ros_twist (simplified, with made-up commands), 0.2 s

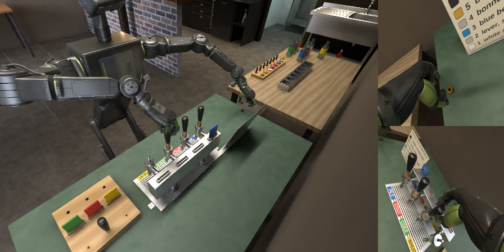R 489 -50 1071, 0 1 -100, 82 57 0, 22, tips 15 30 124, 24 67 125, 6 67 125, -10 40 60, -21 39 55. L 493 609 852, 0 -1 -100, -98 -21 0, 19, tips 17 -23 106, 17 -70 108, 6 -43 74, -10 -40 66, -22 -39 60. Base. Camera 903 -373 1590, -49 54 -69, 72 70 3

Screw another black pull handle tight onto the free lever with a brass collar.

right_twist: {linear: {x: -0.001, y: 0.002, z: -0.001}, angular: {x: 0.00, y: 0.02, z: -1.67}}
right_gripper: {position: 0.007}
right_thumb: {thumb_x: 0.001, thumb_y: 0.006, thumb_z: -0.004}
right_index: {index_x: -0.003, index_y: -0.005, index_z: -0.002}
right_middle: {middle_x: 0.000, middle_y: 0.000, middle_z: 0.000}
right_ring: {ring_x: 0.000, ring_y: 0.002, ring_z: -0.009}
right_little: {little_x: -0.003, little_y: 0.000, little_z: -0.008}
left_twist: {linear: {x: 0.000, y: 0.000, z: 0.000}, angular: {x: 0.00, y: 0.00, z: 0.00}}
left_gripper: {position: 0.019}
left_thumb: {thumb_x: 0.000, thumb_y: 0.000, thumb_z: 0.000}
left_index: {index_x: 0.000, index_y: 0.000, index_z: 0.000}
left_middle: {middle_x: 0.000, middle_y: 0.000, middle_z: 0.000}
left_ring: {ring_x: 0.000, ring_y: 0.000, ring_z: 0.000}
left_little: {little_x: 0.000, little_y: 0.000, little_z: 0.000}
cmd_vel: {linear: {x: 0.000, y: 0.000}, angular: {z: 0.00}}
